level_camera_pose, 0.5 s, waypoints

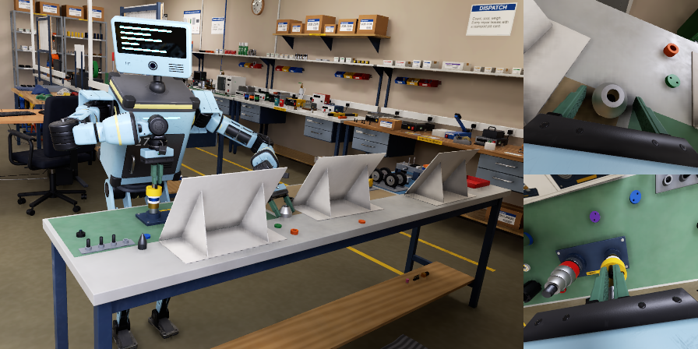R -353 455 1540, 1 100 0, -78 1 -63, 10. L 152 603 1727, 50 73 -46, -67 0 -74, 84. Base. Camera 1438, 2 25 97, 100 -9 0
R412614635501600500422501437010 L538651682550573454433500426084 B500500500

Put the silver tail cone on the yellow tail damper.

R412614635501600500422501437000 L538651682550574454433500426029
